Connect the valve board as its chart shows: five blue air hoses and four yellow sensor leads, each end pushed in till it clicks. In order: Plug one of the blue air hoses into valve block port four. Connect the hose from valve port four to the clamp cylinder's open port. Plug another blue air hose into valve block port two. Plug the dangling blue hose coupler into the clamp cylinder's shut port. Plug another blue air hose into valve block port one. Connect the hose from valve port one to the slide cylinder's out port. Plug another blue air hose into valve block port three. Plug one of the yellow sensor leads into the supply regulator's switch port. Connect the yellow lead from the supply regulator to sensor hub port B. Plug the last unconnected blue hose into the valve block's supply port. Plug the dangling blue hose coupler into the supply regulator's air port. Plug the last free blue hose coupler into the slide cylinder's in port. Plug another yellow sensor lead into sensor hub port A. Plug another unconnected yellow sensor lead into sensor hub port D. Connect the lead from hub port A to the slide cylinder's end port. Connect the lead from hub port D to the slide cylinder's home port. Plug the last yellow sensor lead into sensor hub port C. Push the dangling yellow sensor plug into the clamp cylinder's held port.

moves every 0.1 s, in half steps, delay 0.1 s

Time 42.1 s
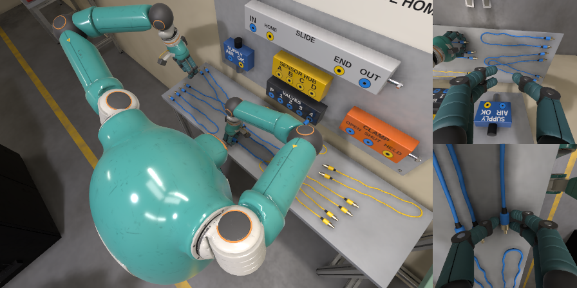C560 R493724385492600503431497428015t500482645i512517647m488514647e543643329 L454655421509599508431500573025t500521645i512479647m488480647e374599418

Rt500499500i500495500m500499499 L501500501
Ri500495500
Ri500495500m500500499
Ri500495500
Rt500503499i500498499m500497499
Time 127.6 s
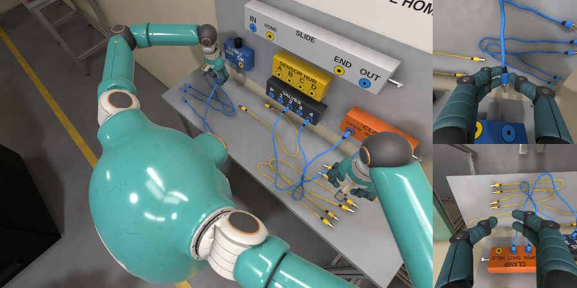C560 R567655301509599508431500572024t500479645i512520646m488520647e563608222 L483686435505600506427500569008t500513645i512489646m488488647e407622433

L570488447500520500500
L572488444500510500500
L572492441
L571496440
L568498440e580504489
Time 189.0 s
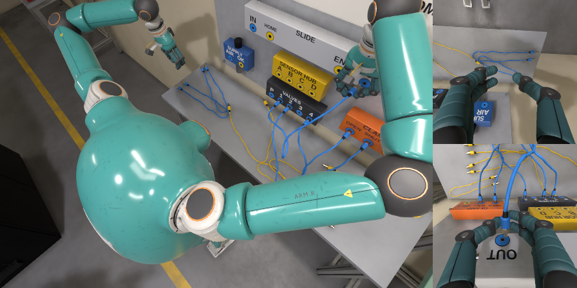C560 R576625355508599508429500571007t500488645i512512646m488513646e559592281 L441655436509599509432500573025t500522645i512480647m488480647e361604432

R510500504
R509500505
R507502507
R507504507
R507504507
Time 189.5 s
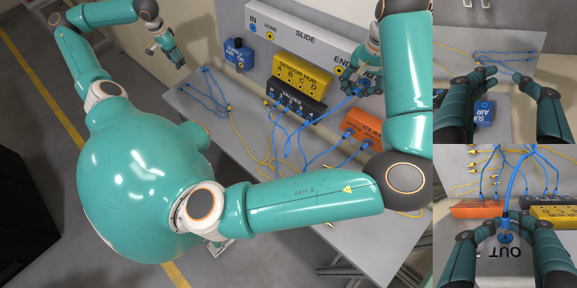C560 R578625356508599508429500571007t500488645i512512646m488513646e560592282 L441655436509599509432500573025t500522645i512480647m488480647e361604432

R507502507
R506502505
R504500504t500522489i500480491
hold
R503500503
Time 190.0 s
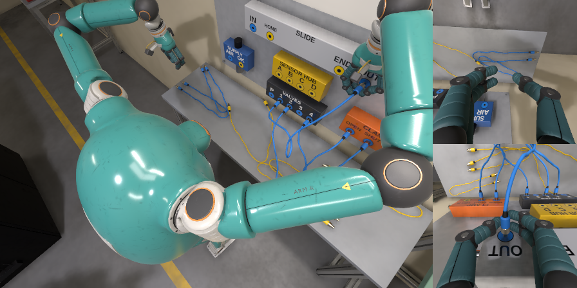C560 R580626357508599508429500571007t500488645i512512646m488513646e560593284 L440655435509599509432500573025t500522645i512480647m488480647e361604432

hold
hold
R507502507t500529483i500474486m500474487
R512504511t500531481i500472484m500473485
R516504515
R519502518m500473486
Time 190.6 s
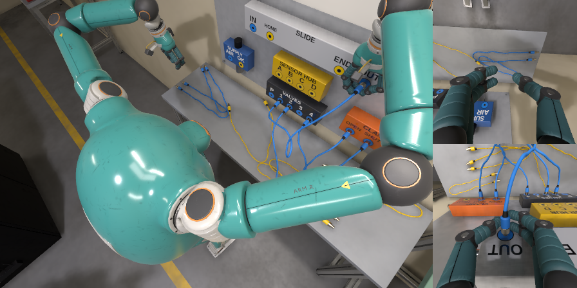C560 R580626358508599508429500571007t500488644i512512646m488512646e560593286 L440655435509599509432500573025t500522645i512480647m488480647e361604432

R519502520
R521502522t500532480i500473486m500474487
R512488516
R512486516503502497500
hold
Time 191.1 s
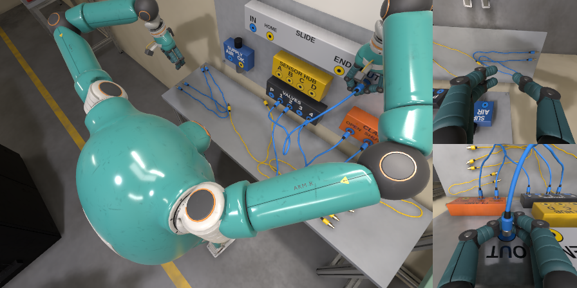C560 R582628359507600507429501570000t500496641i512503642m488506644e560594288 L440655435509599509432500573025t500522645i512480647m488480647e361603431

hold
R506484511
R499484504
R494482500
R490482496
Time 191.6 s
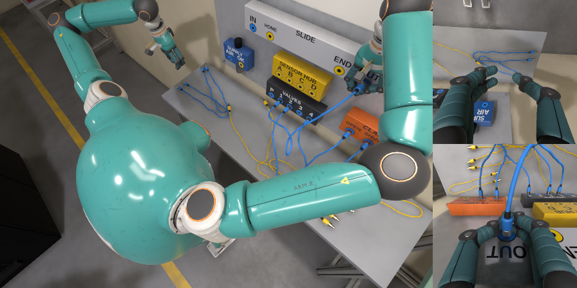C560 R582628359508599507429501570000t500496641i512502642m488506644e560594287 L441655435509599509432500573025t500522645i512480647m488480647e361603431

hold
R490482499
hold
hold
hold
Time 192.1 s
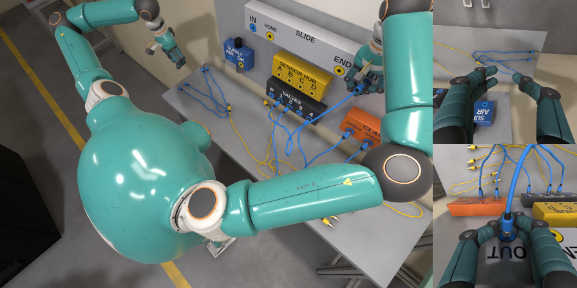C560 R582628359508599507430501571000t500496641i512502642m488506644e560594286 L441655436509599509432500573025t500522645i512480647m488480647e361603431

hold
Rt500519488i500486493m500484492
Rt500507497i500495498m500494498
Rt500499500i500501500m500501500
Rt500498500i500502500m500502500
Rt500498499i500503499m500503499
Rt500498499i500502499m500503499
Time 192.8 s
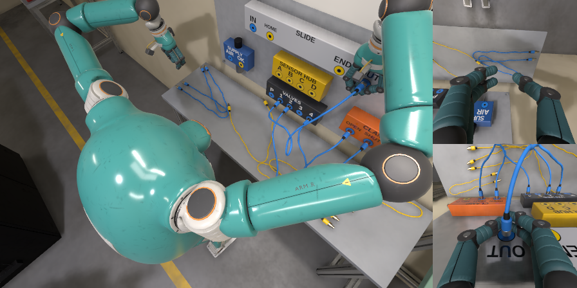C560 R581627358508599507430501571001t500491643i512507644m488511646e560594286 L441655436509599509432500573025t500522645i512480647m488480647e361603431

Rt500492500i500509500m500507499
Rt500490501i500512501m500508500
Rt500489502i500513502m500509501
Rt500492502i500510502m500504502
Rt500498501i500502501m500501501
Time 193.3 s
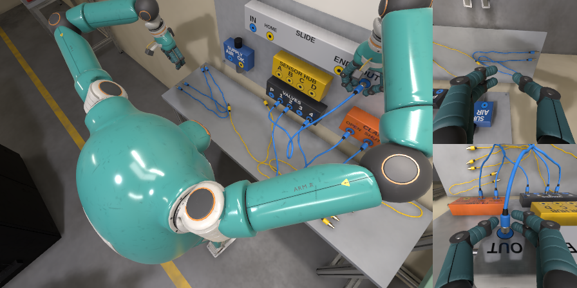C560 R581626358508599508429501571025t500478645i512522646m488521646e560593286 L440655436509599508432500573025t500522645i512480647m488480647e361604432

R497498497504502496500i500498501
R494494495508504494500t500502500m500499500
R493492493508506494500
R493496493507504495500i500499500
R496498496503502497500
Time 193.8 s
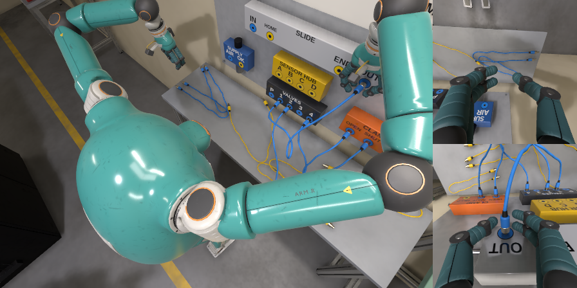C560 R580625358513598512432500573023t500479645i512520647m488520646e560593282 L441655435509599508432500573025t500522645i512480647m488480647e361604432

R499498499
hold
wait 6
R500498500
R499496499499500501500
hold
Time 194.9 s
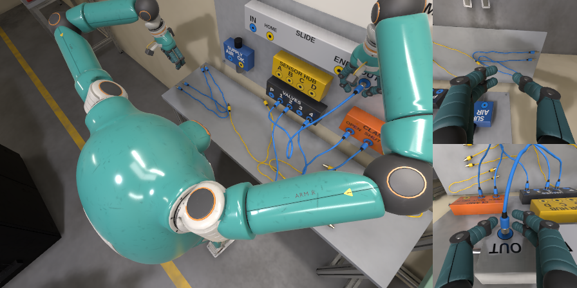C560 R579625357513598512432500573023t500479645i512520647m488520646e560593281 L441655436509599508432500573025t500522645i512480647m488480647e361604432

R500498500
hold
Rt500504500i500494499m500496500
hold
Rt500504500i500494500m500496500
Rt500504500i500495500m500496500
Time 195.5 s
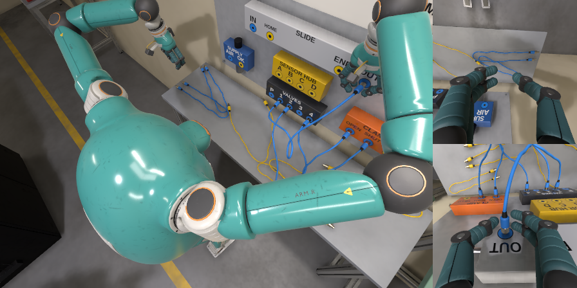C560 R579625357513599512432500573018t500482645i512516646m488517646e560593281 L441655436509599508432500573025t500522645i512480647m488480647e361604432

Rt500504500i500496500m500496500
Rt500504500i500495500m500495500
Rt500505498i500495498m500496498
Rt500518491i500486494m500487494
Rt500529483i500478488m500478489
Rt500531481i500475487m500475488
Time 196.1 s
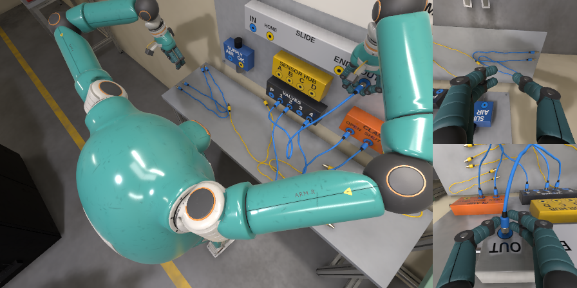C560 R579625357513599512432500573009t500486645i512511646m488513646e560593281 L441655436509599508432500573025t500522645i512480647m488480647e361604432

Ri500475487m500475488
hold
hold
R501498499499500501500
R501498499497500503500
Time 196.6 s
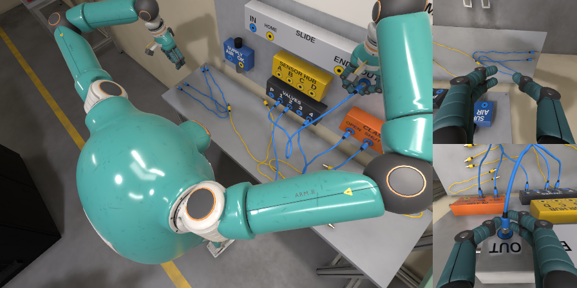C560 R579625357513599512432500573007t500487644i512511646m488513646e560593282 L441655436509599508432500573025t500522645i512480647m488480647e361604432

R501498501496500504500
hold
hold
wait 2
R504500501t500530481i500474486m500474486
R509502505
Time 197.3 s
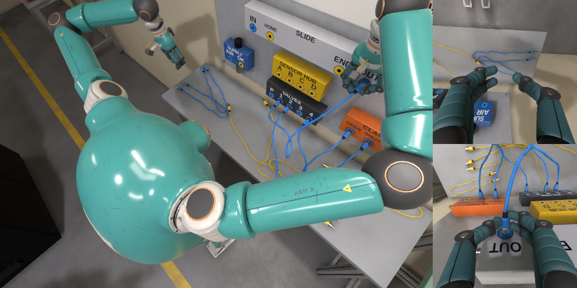C560 R579625357510599510432500573007t500488644i512511646m488513646e560593283 L440655436509599509432500573025t500522645i512480647m488480647e361604432

R515502511e498494514
R521504516500502500500
R524504519
R525504520t500531481m500474487
R521504519
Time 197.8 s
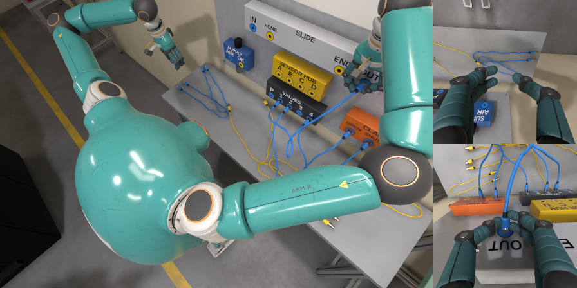C560 R581625358509599509432500573007t500488644i512511646m488513646e559592286 L440655435509599509432500573025t500522645i512480647m488480647e361604432

hold
hold
hold
R515504511
R507502504
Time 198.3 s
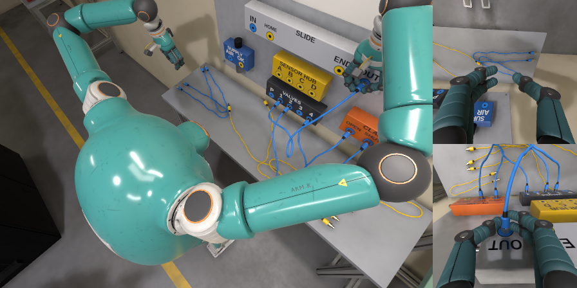C560 R581625358509599509432500573007t500488644i512511646m488513646e559592286 L440655435509599509432500573025t500522645i512480647m488480647e361604432

R503502500
R498500496
hold
R499500499
hold
hold
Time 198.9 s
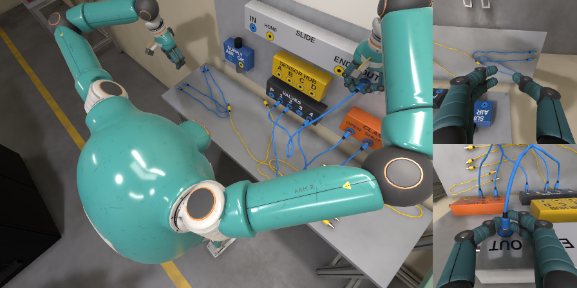C560 R580625358510599510432500573007t500488644i512511646m488513646e560592284 L441655436509599508432500573025t500522645i512480647m488480647e361604432

R500500500t500517492i500486494m500486494 L492518512500492500500
R499498499t500499500i500499500m500499500 L485536522500482500500
R490484488t500498500i500501500m500501500 L484542526499472501500
R476466473t500498500i500502500m500502500 L486540528499466499500
R463452455t500497500i500504500m500504500 L484540526499464499500
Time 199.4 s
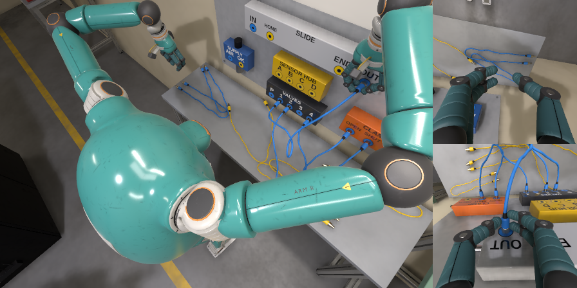C560 R578621355510599510432500574010t500486644i512512646m488514646e559591282 L438663441507599509419500559025t500522645i512480647m488480647e359603430

R456456438t500495500i500508500m500505500 L483540525500462500500
R455478424t500495501m500504500e491486427 L484542526500462500500
R459508414499500501500t500496501i500505500m500503500 L486542528499462499500
R466536415t500497501 L486540528499462499500
R471558422 L484540526499462499500
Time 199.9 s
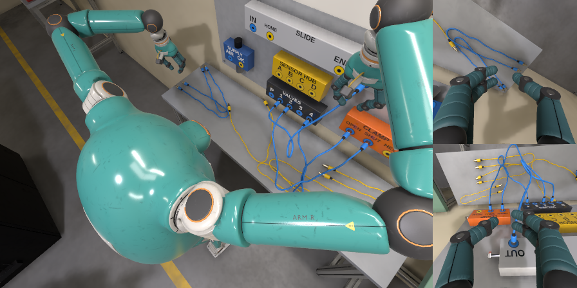C560 R567619335511599510432500574022t500480645i512520646m488520646e556590261 L433674448504599510404501526025t500522645i512480647m488480647e358605430

R471572433 L487540526499464499500
R472580442 L486540528499462501500
R472586450 L486540528500462500500
R475588456 L484542526500462500500
R478584459499498501500 L484542526499462499500
